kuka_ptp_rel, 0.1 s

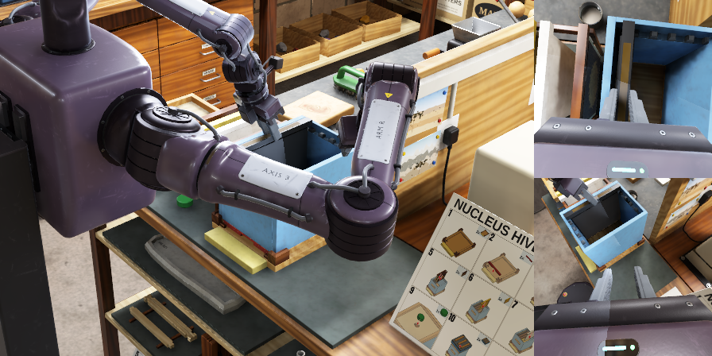R joints 73 68 -62 109 -65 11 -107, 531 -188 370, 32 56 -76, 87 -50 0, 35. L joints 106 29 -123 94 -53 -10 -24, 603 139 238, 42 0 -91, 2 -100 1, 18. Torso joints 933. Base. Camera -483 -1093 1148, 56 64 -53, 76 -65 2

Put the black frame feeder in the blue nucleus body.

L: PTP_REL {A1 -0.25, A2 -0.06, A3 -0.07, A4 -0.13, A5 0.19, A6 -0.15, A7 -0.08}
L: GRIP(0.0)
